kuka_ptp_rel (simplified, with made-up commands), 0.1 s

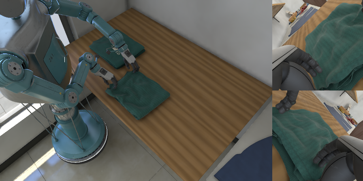R joints 31 -5 -79 85 -17 -105 100, 362 41 842, 10 -5 -99, 88 -46 12, 41, tips 15 20 124, 21 75 125, 4 77 125. L joints 42 43 -67 90 49 -32 5, 489 163 843, 9 -7 -99, -74 66 -11, 41, tips 15 -20 124, 21 -75 125, 4 -77 125. Torso joints 393. Base. Camera 579 -783 1888, -5 59 -80, 100 0 -6

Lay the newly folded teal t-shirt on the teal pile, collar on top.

R: PTP_REL {A1 0.27, A2 -0.20, A3 -0.50, A4 -0.30, A5 0.16, A6 -0.37, A7 0.49}
R: GRIP(44.7)
L: PTP_REL {A1 -0.01, A2 0.03, A3 0.05, A4 0.10, A5 -0.06, A6 -0.05, A7 0.05}
L: GRIP(45.3)
